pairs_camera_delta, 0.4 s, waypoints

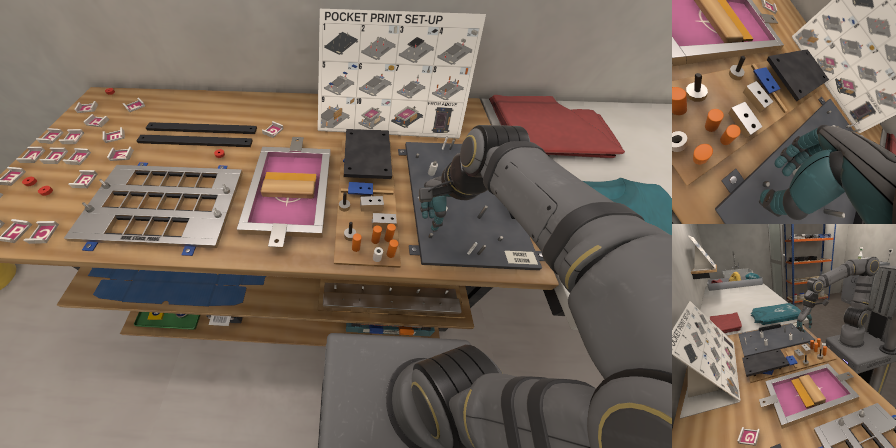R 188 -9 566, 4 78 62, -8 -61 78, 28, tips 13 19 104, 18 59 105, 3 59 105. Base. Head 3 54. Camera 543, 0 -58 -81

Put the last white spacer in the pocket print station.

position x=-72 y=+20 z=-35 rotation rx=+1.3 ry=-31.5 rz=-21.1 grip=+1 index index_x=+0 index_y=+0 index_z=+0 middle middle_x=+0 middle_y=+0 middle_z=+0 | base forward=+0 left=+0 turn_left=+0.0
